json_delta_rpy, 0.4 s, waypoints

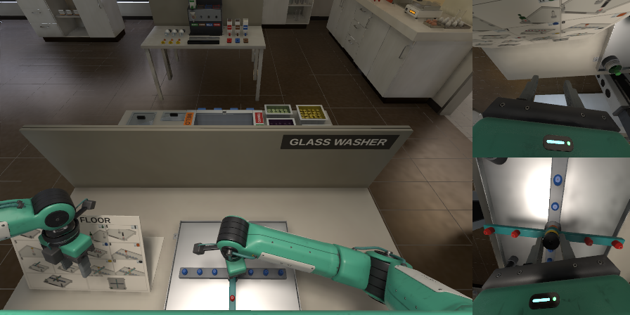R 330 13 137, -8 1 -100, 96 26 -7, 33. L 299 428 239, -33 10 -94, -31 -95 0, 53. Base. Head 0 48. Camera 133 2 867, 67 0 -75, 0 -100 0

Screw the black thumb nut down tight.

{"right": {"position": {"x": -0.3, "y": -0.4, "z": -0.5}, "rotation": {"roll": -1.1, "pitch": 0.5, "yaw": -5.5}, "grip": 0.00}, "left": {"position": {"x": 0.2, "y": -0.4, "z": 0.2}}, "base": {"forward": 0.4, "left": -0.5, "turn_left": 0.0}, "head": {"pan": 0.2, "tilt": 0.6}}
